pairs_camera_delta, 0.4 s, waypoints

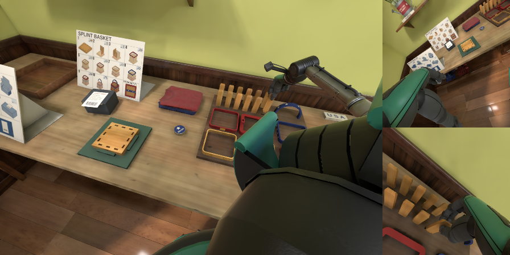R 375 -144 738, -4 68 73, 27 -70 66, 3, tips 15 37 124, 24 55 125, 7 55 125, -10 40 61, -21 40 55. L -564 151 -66, -5 69 73, -9 72 -69, 96, tips 15 12 123, 21 -106 124, 4 -106 125, -13 -107 122, -28 -104 102. Base. Head -44 45. Camera 565, 4 -68 -73

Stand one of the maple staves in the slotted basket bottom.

R: position x=-68 y=+3 z=-48 rotation rx=-0.1 ry=+0.0 rz=+0.0 grip=-3 thumb thumb_x=+1 thumb_y=+16 thumb_z=-6 index index_x=-2 index_y=-8 index_z=-3 middle middle_x=-1 middle_y=-9 middle_z=-4 ring ring_x=+0 ring_y=+1 ring_z=-3 little little_x=+0 little_y=+1 little_z=-2 | L: position x=+0 y=+0 z=+0 | base forward=+0 left=+0 turn_left=+0.0
